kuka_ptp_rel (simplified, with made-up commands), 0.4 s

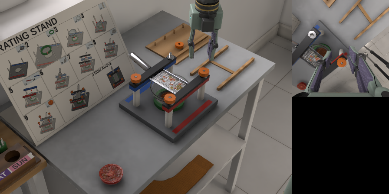R joints 43 107 -62 124 -59 102 116, 533 138 170, 0 0 -100, -47 -88 0, 44. Torso joints 583. Base. Camera -204 772 882, 63 -38 -68, -51 -86 0

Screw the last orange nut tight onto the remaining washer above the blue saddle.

PTP_REL {A1 0.46, A2 -3.44, A3 -2.60, A4 -9.10, A5 -6.71, A6 3.86, A7 -47.07}
